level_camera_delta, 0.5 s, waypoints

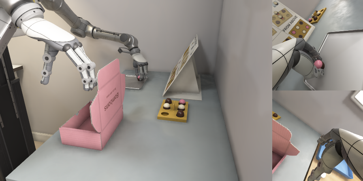R -166 162 472, 0 100 0, 97 0 -26, 104, tips 9 -10 133, 25 112 135, 7 113 135, -11 113 131. L 16 407 1216, 2 100 -3, -57 3 82, 24, tips 15 -30 135, 25 -71 136, 7 -71 136, -11 -43 71. Base. Camera 431, -1 38 93, 100 2 0

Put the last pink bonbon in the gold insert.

R500500500500500500500 L501475500500500500483t501487496i499506498m500505498r500500497 B500500500
